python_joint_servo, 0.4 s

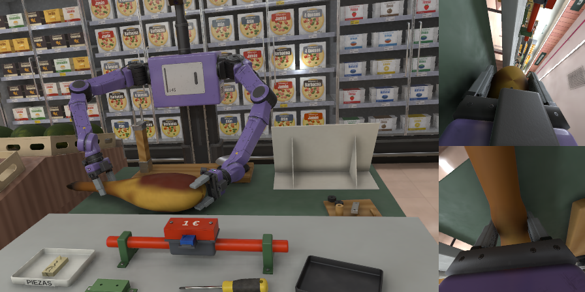R joints 80 52 67 85 87 54 118, 534 -257 838, 9 30 -95, -96 29 0, 59. L joints 66 33 62 65 -94 45 71, 675 154 869, 85 -52 -13, 12 -6 99, 77. Torso joints 840. Base. Camera 1750 456 1383, -94 -18 -29, -16 98 -9
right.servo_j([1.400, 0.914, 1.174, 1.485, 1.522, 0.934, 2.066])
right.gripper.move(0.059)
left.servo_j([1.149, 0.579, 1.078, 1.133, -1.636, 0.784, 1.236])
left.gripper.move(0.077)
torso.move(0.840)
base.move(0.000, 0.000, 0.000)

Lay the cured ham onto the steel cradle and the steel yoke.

right.servo_j([1.423, 0.922, 1.174, 1.509, 1.524, 0.961, 2.049])
right.gripper.move(0.051)
left.servo_j([1.171, 0.599, 1.081, 1.189, -1.617, 0.761, 1.198])
base.move(0.000, 0.000, -0.001)
